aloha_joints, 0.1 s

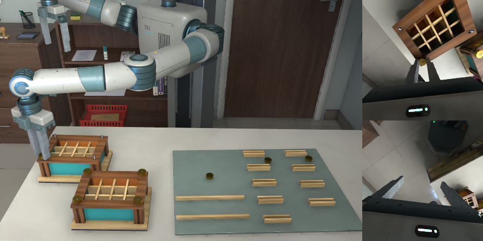R joints 119 54 -88 121 -62 102 -109, 453 -272 310, 0 0 -100, 0 100 0, 128. L joints 91 8 -89 46 -90 92 -128, 786 81 106, 0 0 -100, -23 97 0, 25. Torso joints 593. Base. Camera 1204 1005 801, -66 -53 -52, -63 77 1
[1.591, 0.139, -1.549, 0.810, -1.573, 1.602, -2.238, 0.19, 2.075, 0.946, -1.534, 2.117, -1.080, 1.788, -1.910, 1.00, 0.593, 0.000, 0.000, 0.000]

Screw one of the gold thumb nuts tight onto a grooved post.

[1.591, 0.146, -1.551, 0.831, -1.578, 1.597, -2.373, 0.00, 2.075, 0.946, -1.534, 2.117, -1.080, 1.788, -1.910, 1.00, 0.593, 0.000, 0.000, 0.000]
